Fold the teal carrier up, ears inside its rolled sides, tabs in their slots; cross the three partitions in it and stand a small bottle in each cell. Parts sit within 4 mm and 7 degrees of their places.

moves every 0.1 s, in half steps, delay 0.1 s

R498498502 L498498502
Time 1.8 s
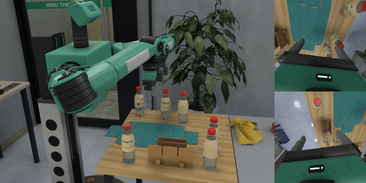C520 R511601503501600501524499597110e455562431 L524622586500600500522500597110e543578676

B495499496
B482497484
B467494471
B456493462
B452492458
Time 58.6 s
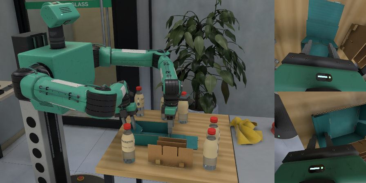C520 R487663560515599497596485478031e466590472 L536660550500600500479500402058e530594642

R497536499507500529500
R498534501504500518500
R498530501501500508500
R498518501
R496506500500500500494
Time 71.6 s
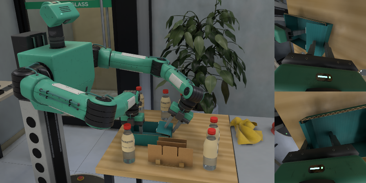C520 R491673559503600500597497478061e465598472 L534660550451587511585550481031e529604631

L498504501497500486500
L498510501493500471500
L496514501492500467500
L496518501492500467500
L499522503493500464500
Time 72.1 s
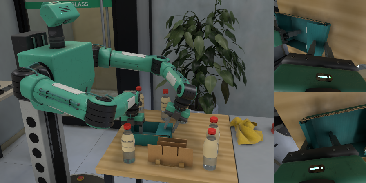C520 R491673559503600500597497478061e465598472 L533662550470595506593531480031e529602638

L499524503494500466500e501492521
L499530503494500468500e501494515
L500536500493500471500
L500536500496500482500
L501532502497500493500
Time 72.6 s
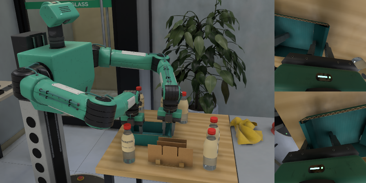C520 R491673559503600500597497478061e465598472 L533669550498600500598502478031e529601642

L503520501
L500506500500500500494
L502500499
L506498500500500500488
L508496499
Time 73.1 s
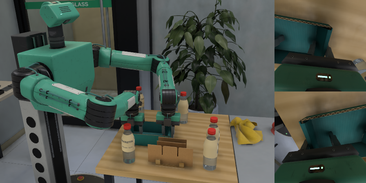C520 R491673559503600500597497478061e465598472 L533672550500600500598500478031e529603642

L508496499
L508496499
R496522500501498508500 L510496498
hold
L508496499499500496490
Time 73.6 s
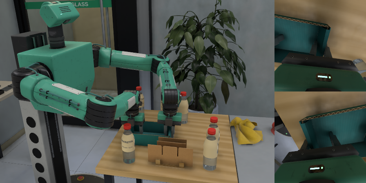C520 R491673559503600500597497478061e465598472 L534671550499600501598502478021e529603641

L506494500499500496490
L502496499499500498492
L500496500499500498500
hold
hold
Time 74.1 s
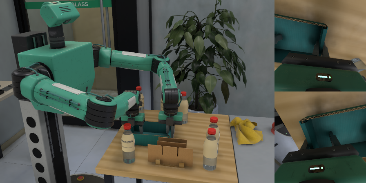C520 R491673559503600500597497478061e465598472 L536671550500600500598500479009e529602641

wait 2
L496500501
L496508500
L496516500
L496526500
L496536501
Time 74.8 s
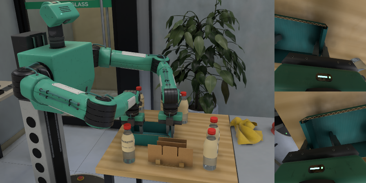C520 R491673559503600499597497478062e465598472 L536672550501600500598499479009e529603641

L496542501
L496542501
hold
L497518503501502502512
L497500503
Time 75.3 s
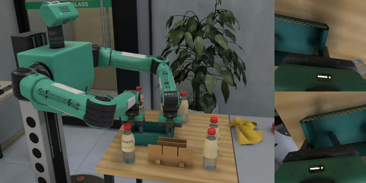C520 R491673559503600500597497478061e465598472 L536675550501600499598499479019e529605641

R494522500 L494488502e502488495
L496486501
hold
hold
hold
R494502500 L500474500
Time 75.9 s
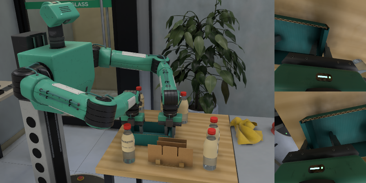C520 R491673559503600500597497478061e465598472 L535673550500600500598500479022e529603642

R494480500 L500448500
R496452501e501472497 L498430501
R496432501e500460494 L496424500
R496430501e500458496 L496434500
R498436501 L496452501
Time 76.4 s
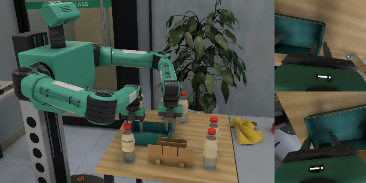C520 R491662559500600500598500478062e465590471 L535657550500600499598500479022e530594643

R500448500 L498474501
R499462498500502500500
R497482499
R498494501
hold
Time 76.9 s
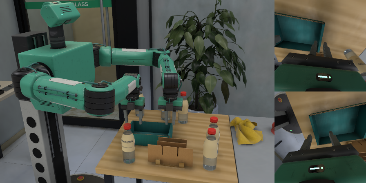C520 R491652559500600500597500478062e465585471 L535653550500600500598500479022e530593643

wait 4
R496500500 L496500500
hold
hold
R498498501
hold
B500500501
B503502511
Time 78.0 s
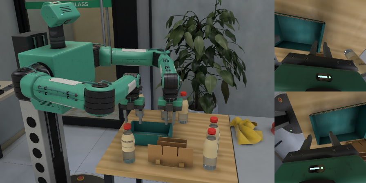C520 R490652559500600500597500478062e465585471 L535653550500600500598500479022e530593643

B507504528
B511506544
B513508550
B512507545
B509505531
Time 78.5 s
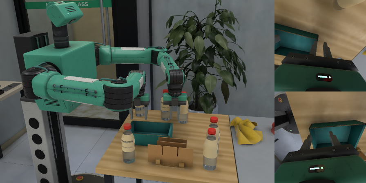C520 R500652574500600500600500491062e489585485 L545653571500600500600500492022e527593664

hold
hold
hold
hold
hold
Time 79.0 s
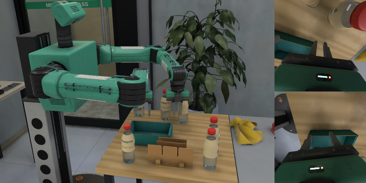C520 R501652578500600500600500495062e492585487 L547653577500600500600500496022e526593668

R512490479500490500500
R526478452500478500497 L498498498
R536468434500470500500 L495496497
R543466425500464500496
R551462415500458500500
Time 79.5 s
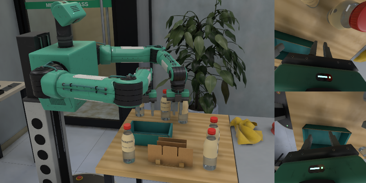C520 R508647567500600500599500513055e486581476 L547653577500600500600500496022e527593668

R554458408500456500495
R556456406498454500500
R558456406498452500495 L495498497500498500500
R558456406500452500500 L485496476499486496500
R556456406500454500494 L472492450499472492500
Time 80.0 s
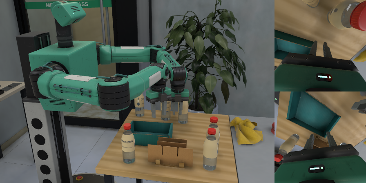C520 R524635542500600500584500554045e475577461 L547653576500600499600500498022e527593666

R555456404498454500500 L459488424496460489500
R556456406498454500495 L452486407493450487500
R556456406498454500500 L446484398491444485500e505498409
R556458408498454500495 L443484393489440486500e501494396
R550460419500458500500 L440484389485438486500
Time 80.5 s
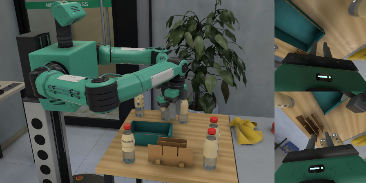C520 R540623515500600500553500585029e469574455 L535649552513599497590489542022e528592643

R542466429500464500496 L440484389483438487500
R536470442498470498500 L441482391481438487500
R528476456498476498500 L443482393479440488500
R514486477498486500500 L447484400479446488500e466502394
L453486413482452489500e464500407
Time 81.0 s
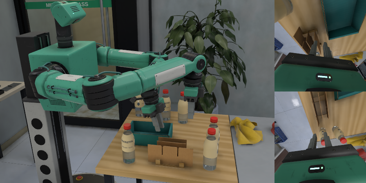C520 R550616499500600500527500596025e469572455 L520646523527596493555491583022e524594618

L463488432482462493500e468504427
R499500504500500500497 L472492450487472494500e474504446
L485494474491484496500
hold
hold
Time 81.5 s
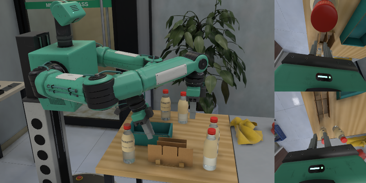C520 R551616498499600500525500597022e469572455 L511643506537593491525500597022e516594600

hold
hold
hold
hold
hold
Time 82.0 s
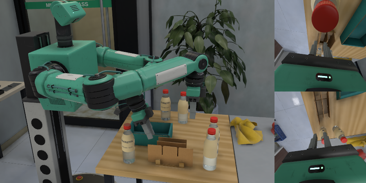C520 R551616498499600500525500597022e469572455 L511643506536593490525500597022e516594600

R499496506 L499498504
L499496506
hold
hold
hold
L494500503502500512500
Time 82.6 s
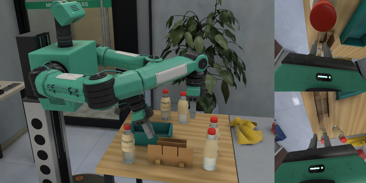C520 R551616498499600500525500597022e469572456 L512643506536593490525500597022e517593601

L493504505506500523500
L493504507507500525500
L491502508506500523500
L493500507503500516500
R496496503
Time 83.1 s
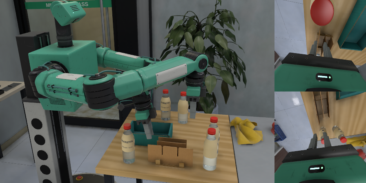C520 R551616498499600500525500597022e469572456 L510644507517598495525500597022e516597601

L498498502500500500500
hold
hold
hold
L501512496500498502500
L502526489501498504500
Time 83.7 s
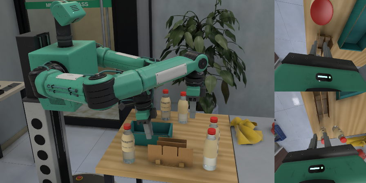C520 R551615498499600500525500597022e469571456 L510645507516599496525500597022e516598601

L500532492
L498530498
L498528502
L499524504e500508500
L498522502
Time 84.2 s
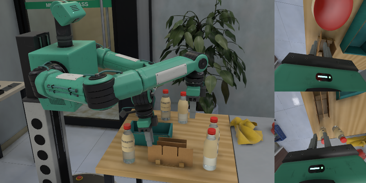C520 R551616498499600500525500597022e469571456 L510653506515599496524500597022e515602600

L498520502
L496512503
hold
hold
L498498502500500500478
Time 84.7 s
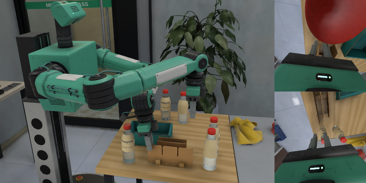C520 R551615498499600500525500597022e469572456 L510657506515599496524500597022e515604600

hold
hold
hold
L498494502
L498474502
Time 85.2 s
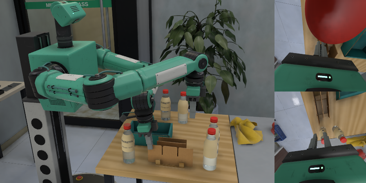C520 R551616498499600500525500597022e469572456 L510657506515599496524500597002e515604600

L498452502
L497432507
L494418513
L491410526e512454512
L486414543e517458523
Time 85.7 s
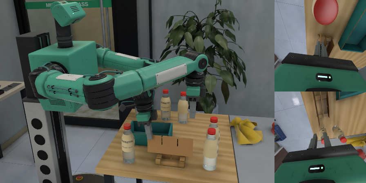C520 R551616498499600500525500597022e469572456 L509641507515599496524500597002e517594602

L475444572502498500500e526478550
R497502505e503500504 L467478594e531482569
R493520516 L465496604500498500500e531482580
R487536531 L463502607500498502500e528492584
R478562543 L461512607e521510578
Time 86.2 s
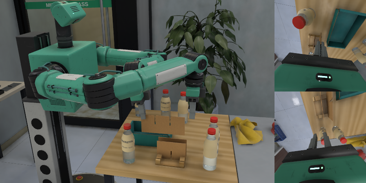C520 R550619501499600500525500597022e469573455 L502631530516599496523501597002e525589621

R475578551500498500500 L462520603502498502500e519492580
R474578554 L465520596e514478575
R475572550e507524505 L468518588502498502500e511492567
R479556541e507530505 L475514570
R486540531 L481510550500498500500
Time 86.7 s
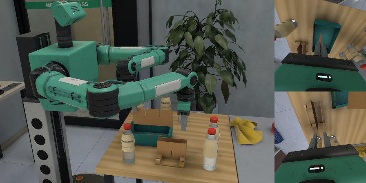C520 R544639513500600500524500597022e471581456 L493635555515599496522500598002e528587639

R491522516 L489506527
R497504505
hold
R498498500
hold
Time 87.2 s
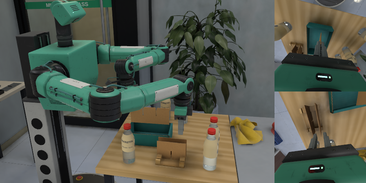C520 R543643516499600500524500597022e472583457 L491637560515599497521500598002e529588642

hold
hold
R496518503500500498500 L498506498
R494538503 L497514494500498500500
R494542503 L497518494
R498536500 L498518498
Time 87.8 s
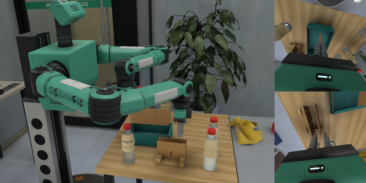C520 R542648516500600500525500597022e471585456 L491638559515599497520500598002e528589641

R498532502 L498518500
R496528503500502500478 L498520502
R498516502 L498528502
L498534502
L498540502
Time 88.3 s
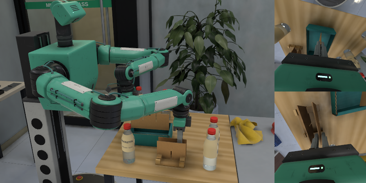C520 R542656516500600500526500597002e472590457 L491646559515599497520500598002e528594641

L498542502
L498536500
R498494502 L498528500
R498476500 L498520502
R496456503 L498516502
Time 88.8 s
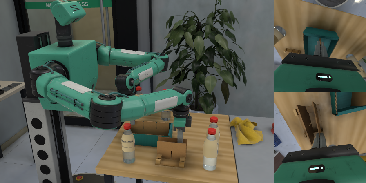C520 R542655516500600500525500597002e471589457 L491656559515599497520500598002e527600641

R493438507500508500500 L498508502
R488426514498520500500
R480416524498532498500
R474418533498542500500e506458509
R470440536496548501500e508462513 Le502496502
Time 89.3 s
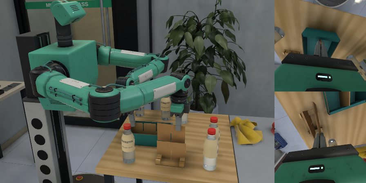C520 R539637520501600499543501590002e471579457 L491658559515599497520500598002e527601641

R470466536496550501500
R470484534496550499500
R470490534496550499500
R468494537498550498500
R468494537498550498500
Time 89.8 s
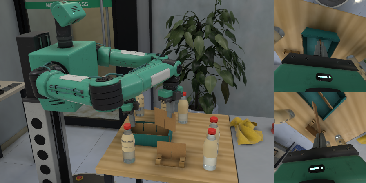C520 R532630528499600495577504564002e473575459 L491658559515599497520500598002e528600641

R468494537495550497500
R468496537495550497500
R468496537495550497500e514484520
R470494534497552496500
R468494537497552496500
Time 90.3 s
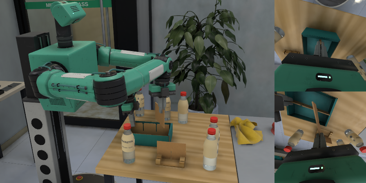C520 R522629539499600492599503516002e477571464 L491658559515599497520500598002e528600641

R470498534495548497500
R475508529495540497500
R482516522498528498500
R490510510500514498500
R494502503
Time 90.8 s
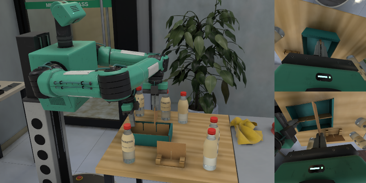C520 R516631547497599489598500479002e480571468 L491658559515599497520500598002e528600641

hold
hold
hold
R500498500500502500500
hold
L498500498
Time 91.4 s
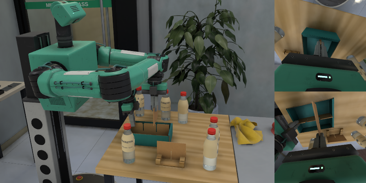C520 R516631546498599490597500478002e479571468 L491658559515599497520500598002e528600641

hold
hold
hold
R501504504500498500500 L499498504
R503508507
R501516506
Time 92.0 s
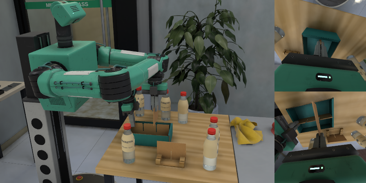C520 R516632547498599490598500478002e480571468 L491658559515599497520500598002e528600641

R498522502
R496524501
R496524503
R499522504
R499518504
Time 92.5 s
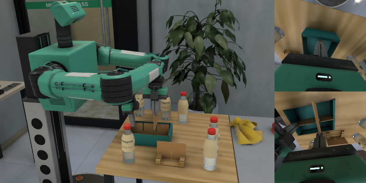C520 R517638547498599490598500478002e481575469 L491658559515599497520500598002e528600641

R499516506
R499514506
R498514502502500500500
R498516498506500499500
R497518494510500498500
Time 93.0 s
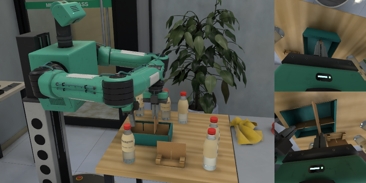C520 R517643548498600491598500478002e481578468 L491658559515599497520500598002e528600641

R494520491510500498500
R495524493510500498500
R495528495508498499500
R496530499e494516491
R498534500502500500500e500516498
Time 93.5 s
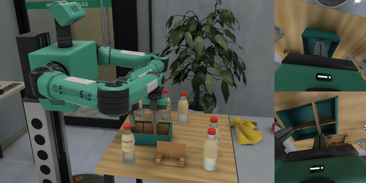C520 R516648546500600499598500479002e478583463 L491658559515599497520500598002e528600641

R498528502e503514504
R496524503
R496516503
R498510502
hold
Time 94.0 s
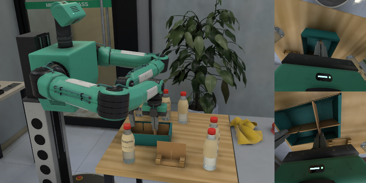C520 R517656546500600500598500478002e478586463 L491658559515599497520500598002e528600641

hold
hold
R496500503500500500513 L500498500500500500513
hold
hold
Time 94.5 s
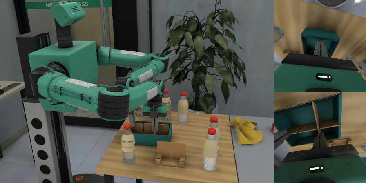C520 R516657546500600500598500478015e478586463 L491658559515599497520500598015e528600641

hold
R498486500 L496486503
R498464500 L496466503
R503452495500492500500 L505450515
R512454486500480500500 L516442542500500502500
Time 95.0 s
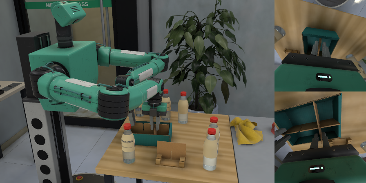C520 R516652546500600500598500479015e477583463 L491653559515599497520500598015e528596642

R519466472500464500500 L527440568
R527478458500448500500 L535442587501502504500e498462610
R531488449498440502503 L539444597501500504500
R533492447498436502500 L539442600501500504500
R533492447500436500500e485492485 L542442602503500506500
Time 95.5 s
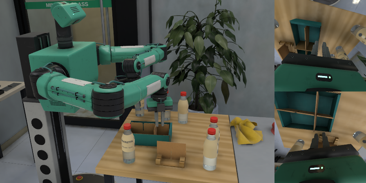C520 R524645535500600500597501523018e472581458 L500637581512599497520501598015e526587672

R531492447500436500500e485492485 L541444600503500506500
R531490447500436500500 L539444600501500504500
R531492449500436500500 L539442600501500504500
R533492447500438500503 L541442600503500504500
R533490447500438500500 L541444598503500504500
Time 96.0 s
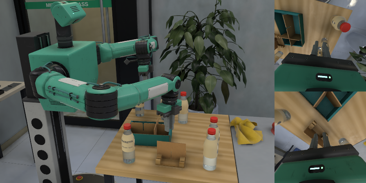C520 R533643521500600500566500575020e468581453 L512621609507600498520501598015e512581704

R529492450500440500500 L541442598501500504500
R524492457500446500500 L541442598501500506500e438486571
R517494470498462500500 L541442598
R508496486 L541444598503500504500
R499500496500496500503 L538448593503500504500
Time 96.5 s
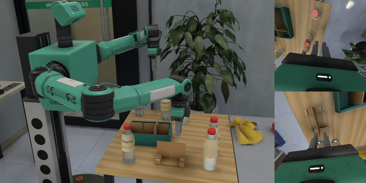C520 R540642510500600500526500597021e467581452 L524605637503600498520501598015e494578723

L534452581503500504500
R498498500 L529458570
L523464559502500502500
L516474540
L505488517
